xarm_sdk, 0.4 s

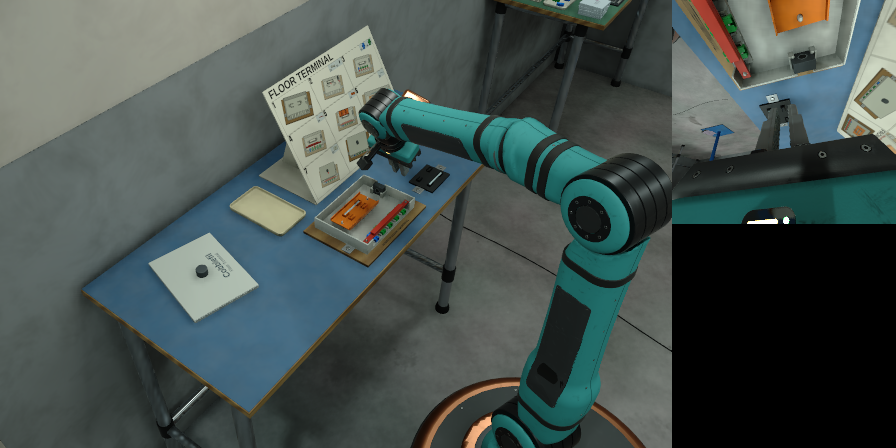R 568 -305 91, -2 -41 -91, 100 -6 1, 13. Camera 47 754 1010, 40 -61 -69, -83 -55 0
arm.set_servo_cartesian([567.7, -305.4, 90.9, 179.5, 24.5, 86.6])
arm.set_gripper_position(103)

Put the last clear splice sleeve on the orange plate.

arm.set_servo_cartesian([524.1, -398.9, 74.2, 180.1, 24.8, 86.9])
